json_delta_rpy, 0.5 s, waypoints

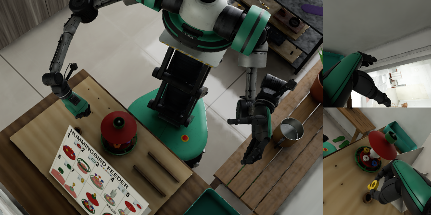R 493 -266 154, 0 1 -100, 6 100 1, 13, tips 15 26 124, 15 65 125, 6 44 64, -10 41 57, -22 41 52. L 530 322 673, 83 -55 10, -55 -78 31, 96, tips 15 12 123, 21 -106 124, 4 -106 125, -13 -107 122, -28 -104 102. Base. Camera 1011 224 1628, -43 -13 -89, -47 88 10

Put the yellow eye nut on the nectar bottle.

{"right": {"position": {"x": -6.1, "y": 63.4, "z": 93.5}, "rotation": {"roll": -0.7, "pitch": -4.6, "yaw": 31.3}, "grip": 0.00, "thumb": {"thumb_x": 1.4, "thumb_y": 14.9, "thumb_z": -3.9}, "index": {"index_x": 2.1, "index_y": -14.2, "index_z": -4.1}, "middle": {"middle_x": 0.0, "middle_y": 1.0, "middle_z": -1.6}, "ring": {"ring_x": -0.5, "ring_y": 1.3, "ring_z": -1.2}, "little": {"little_x": 0.2, "little_y": 0.4, "little_z": -0.5}}, "left": {"position": {"x": -0.5, "y": 0.1, "z": 0.1}}}
